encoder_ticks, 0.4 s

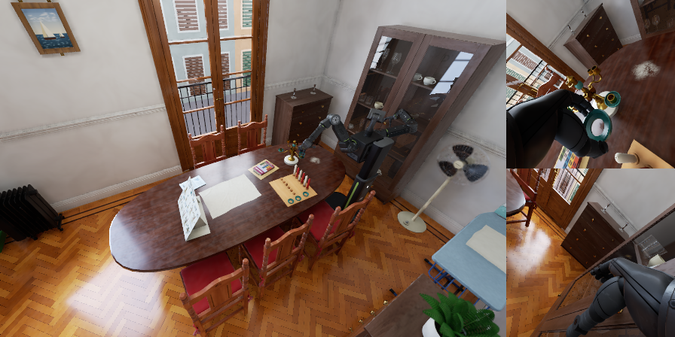R joints 59 134 -67 90 -43 61 133, 215 -644 343, 0 0 -100, 100 0 0, 81, tips 13 -10 103, 18 89 104, 3 90 105, -11 90 102, -24 88 86. L joints 150 17 114 112 -114 -65 -136, 327 496 278, -1 3 -100, -89 46 2, 51, tips 13 -8 104, 20 -71 106, 5 -71 105, -9 -36 47, -18 -35 43. Torso joints 705. Base. Camera -795 1778 1497, 63 -41 -66, -52 -85 3
2714,3573,1282,3075,1561,2746,3566,81,13,-10,103,18,89,104,3,90,105,-11,90,102,-24,88,86,3757,2241,3349,3319,751,1305,496,51,13,-8,104,20,-71,106,5,-71,105,-9,-36,47,-18,-35,43,705,0,0,2048

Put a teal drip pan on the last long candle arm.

2714,3572,1282,3074,1561,2748,3566,81,13,-10,103,18,89,104,3,90,105,-11,90,102,-24,88,86,3718,2109,3517,3304,834,1380,660,36,14,-24,103,19,-63,105,5,-63,104,-9,-36,47,-18,-35,43,704,0,0,2048
